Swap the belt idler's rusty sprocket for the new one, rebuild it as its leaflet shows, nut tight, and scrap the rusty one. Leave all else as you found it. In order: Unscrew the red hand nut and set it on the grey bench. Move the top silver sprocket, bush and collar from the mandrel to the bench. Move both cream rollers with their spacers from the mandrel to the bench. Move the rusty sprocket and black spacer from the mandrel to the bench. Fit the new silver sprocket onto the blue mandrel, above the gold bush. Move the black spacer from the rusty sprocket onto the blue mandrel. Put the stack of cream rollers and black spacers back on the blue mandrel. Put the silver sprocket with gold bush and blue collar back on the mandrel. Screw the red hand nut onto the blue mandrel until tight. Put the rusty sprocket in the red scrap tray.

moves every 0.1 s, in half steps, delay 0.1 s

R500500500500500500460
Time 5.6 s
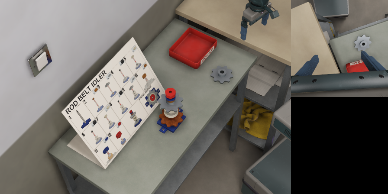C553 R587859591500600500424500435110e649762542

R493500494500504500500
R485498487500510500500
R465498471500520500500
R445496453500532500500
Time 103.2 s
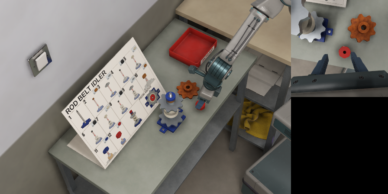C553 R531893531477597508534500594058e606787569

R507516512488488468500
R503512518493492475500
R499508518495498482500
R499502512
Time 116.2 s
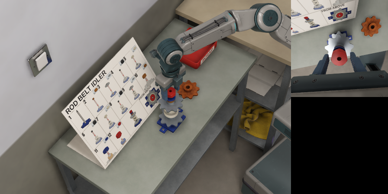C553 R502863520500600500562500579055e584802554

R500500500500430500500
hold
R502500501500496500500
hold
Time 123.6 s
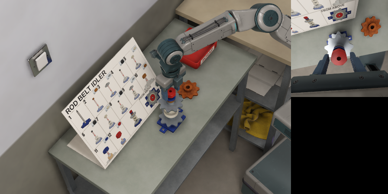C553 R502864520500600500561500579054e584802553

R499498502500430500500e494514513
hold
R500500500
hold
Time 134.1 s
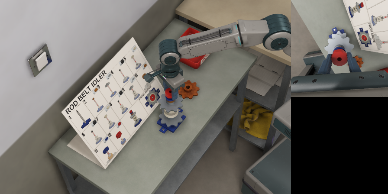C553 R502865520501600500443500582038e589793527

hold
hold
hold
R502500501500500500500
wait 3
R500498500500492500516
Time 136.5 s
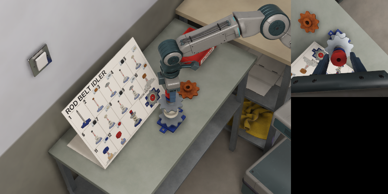C553 R502864519500600500528500404054e587795542

R500500500500384500500
R499500502500386500500
R501500502502386501500
R500500500500384500500
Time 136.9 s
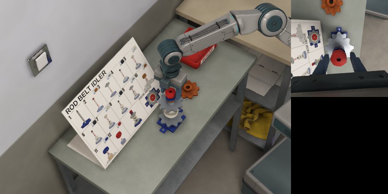C553 R502864520500600500590500457054e586797546

R500500500500384500500
R500500500500384500500e493516525
R502500501500384500500
R500502500500386500500
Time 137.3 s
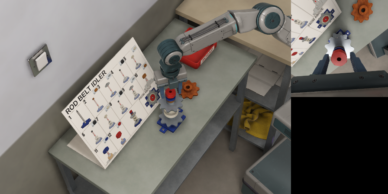C553 R502864520500600500596500528054e585800551

R500500500502386501500
R501500498502392501500
R500500500500430500500
R499500502
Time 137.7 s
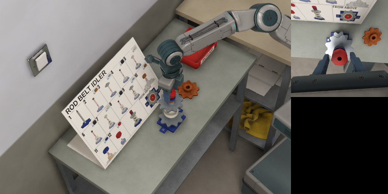C553 R502864520500600500536500593054e584803554

R502498501500496500500
R502500501
R500500500500508500470
R500500500500546500500
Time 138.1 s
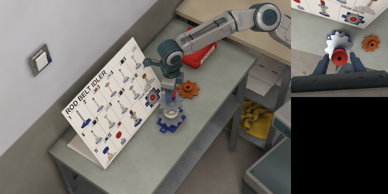C553 R502864520500600500525500597054e584803555

R500500500500588500500
R500500500500612500500e506490487
R500498500500616500500
R502498501500616500500
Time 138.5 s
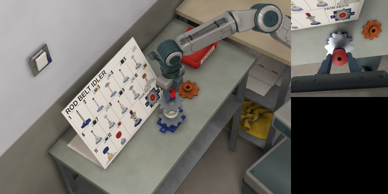C553 R502864520500600500570500572039e584802552

R502498501499616502500
R501498502499616502500
R504498501499616502500
R504498501499616502500
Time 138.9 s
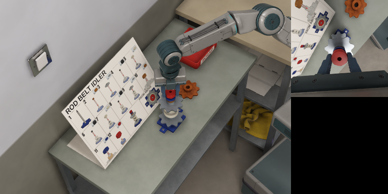C553 R502865519500600500600500496039e585799548

R504498501499616502500
R506498502499616502500
R506498502500616500500
R506498502500616500500
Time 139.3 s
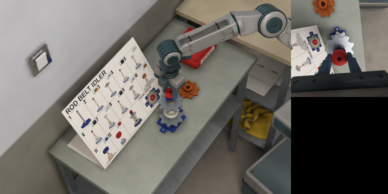C553 R502865520500600499564500423039e586796544

R506498500500616500500
R506498500500614500500e504492485
R507498498500610500500
R507498498498584499500
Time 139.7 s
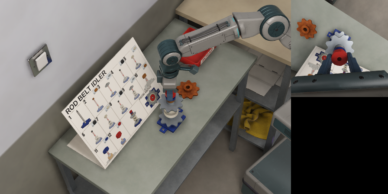C553 R501865520500600500486500401039e587795540

R507498496498556499500
R507498496498542499500
R507498496498538499500
R507498496498538499500
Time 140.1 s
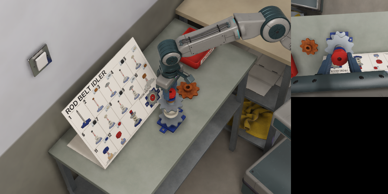C553 R502865520500600500441500419039e588794537

R505498495498542499500
R506498493498568499500
R502498501500498500500
hold
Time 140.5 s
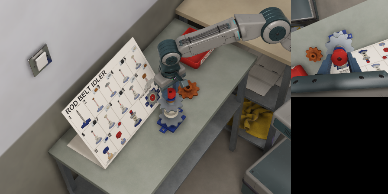C553 R502865520500600501417500444039e588794535

hold
hold
hold
R502498501500522500500
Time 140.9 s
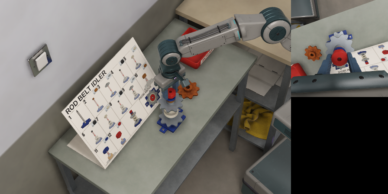C553 R502865520500600501425500433038e588794536

R502498501498544499500
R502498501498558501500
R502498501498560501500
R500498500498562501500
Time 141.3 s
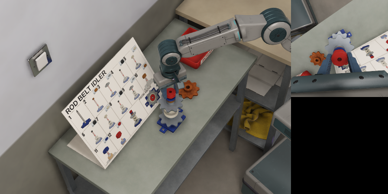C553 R502865520500600500410500457040e588794534

R499498502500564500500
R500498500500562500500
R501498498500556500500
R501498498499536502500
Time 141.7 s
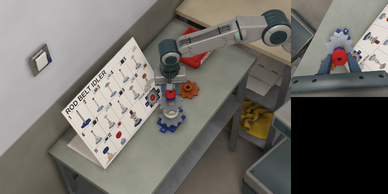C553 R502865521500600500400500494038e588793532

R499498498
hold
hold
R500498500500504500520
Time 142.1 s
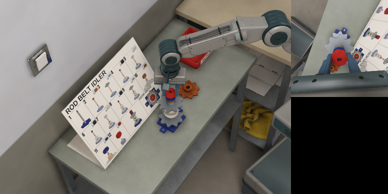C553 R502865520500600500400500508037e588793531

hold
R500500500
hold
R501494502500504500500
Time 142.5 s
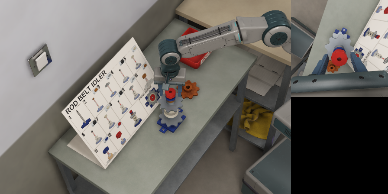C553 R502865520500600500400500510057e588793531

R502484507500508500500
R505482518500514500500
R512490532500524500500
R520512547500530500500
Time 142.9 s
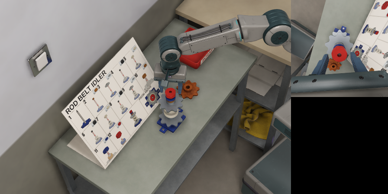C553 R502862523500600500401500517057e589792531

R530538556500532500500
R535558560500534500500
R538564563500536500500
R538564565500536500500
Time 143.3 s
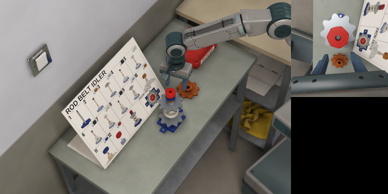C553 R508869533500600500407500537057e593788535

R540564565500536500500
R537566567500536500500
R538564565499536502500
R536564562500536500500
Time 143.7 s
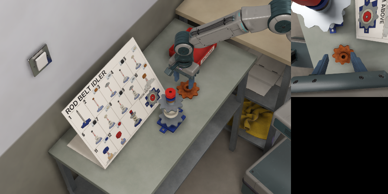C553 R516884548500600500422500563057e595787539

R536558558500534500500
R528548547500526500500
R521532535500518500500
R512518518500510500500
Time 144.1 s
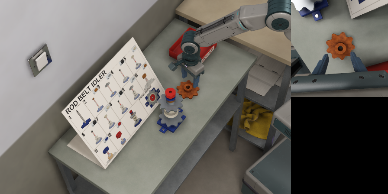C553 R523896559500600500438500578057e594787543

hold
hold
hold
R496510499
R495522496
